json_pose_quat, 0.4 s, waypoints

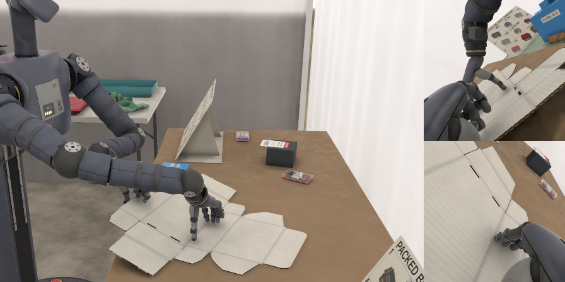R 656 -88 801, 1 3 -100, 12 99 3, 96, tips 15 -8 123, 21 105 125, 4 106 125, -13 107 122, -28 104 102. L 454 -80 841, 43 -14 -89, -85 27 -45, 29, tips 16 -17 107, 16 -78 107, 6 -44 74, -10 -40 66, -21 -39 60. Base. Camera 1026 -1304 1516, -26 91 -33, 96 27 1
{"right": {"position": [0.656, -0.088, 0.801], "rotation": [0.003, 0.060, 0.998, 0.013], "gripper": 0.096, "thumb": [0.015, -0.008, 0.123], "index": [0.021, 0.105, 0.125], "middle": [0.004, 0.106, 0.125], "ring": [-0.013, 0.107, 0.122], "little": [-0.028, 0.104, 0.102]}, "left": {"position": [0.454, -0.080, 0.841], "rotation": [0.136, -0.576, 0.784, -0.186], "gripper": 0.029, "thumb": [0.016, -0.017, 0.107], "index": [0.016, -0.078, 0.107], "middle": [0.006, -0.044, 0.074], "ring": [-0.010, -0.040, 0.066], "little": [-0.021, -0.039, 0.060]}, "base": [0.000, 0.000, 0.000]}

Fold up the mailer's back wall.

{"right": {"position": [0.629, -0.121, 0.851], "rotation": [-0.004, 0.075, 0.997, 0.013], "thumb": [0.015, -0.012, 0.123], "index": [0.022, 0.106, 0.124], "middle": [0.004, 0.107, 0.125]}, "left": {"position": [0.428, -0.076, 0.839], "rotation": [0.116, -0.581, 0.790, -0.159], "gripper": 0.028, "thumb": [0.015, -0.017, 0.106], "middle": [0.006, -0.044, 0.075], "ring": [-0.010, -0.040, 0.067], "little": [-0.021, -0.040, 0.059]}}
